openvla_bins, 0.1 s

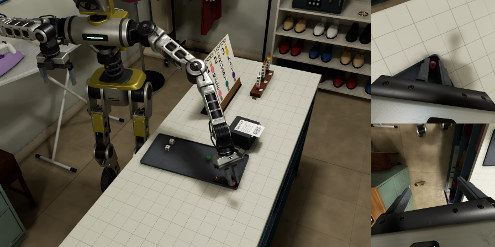R -507 -172 1450, 4 77 64, 98 9 -16, 110. L 188 228 1413, 25 94 24, -88 32 -34, 19. Base. Camera 1113, -4 -77 -64

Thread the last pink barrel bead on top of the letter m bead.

128 128 128 128 128 128 255 128 125 126 128 128 128 29 128 128 128
